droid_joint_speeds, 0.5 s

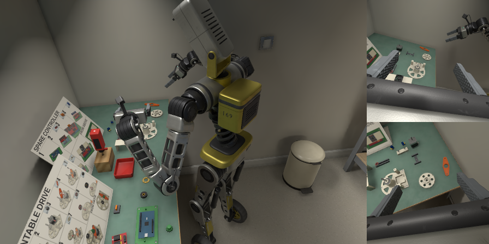R joints 55 51 -52 127 -127 70 32, 470 -113 234, 60 42 -68, 57 -82 0, 110. L joints -9 29 76 142 -61 96 -16, 251 305 354, 71 -66 -25, -68 -73 4, 110. Torso joints 482. Base. Camera -460 758 902, 55 -57 -61, -75 -66 -6

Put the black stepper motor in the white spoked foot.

[0.00, 0.00, 0.00, -0.01, 0.02, -0.01, -0.02, 0.00, 0.00, 0.00, 0.01, -0.01, 0.01, 0.00, 0.00, 0.00, 0.000, 0.000, 0.000, -0.128]
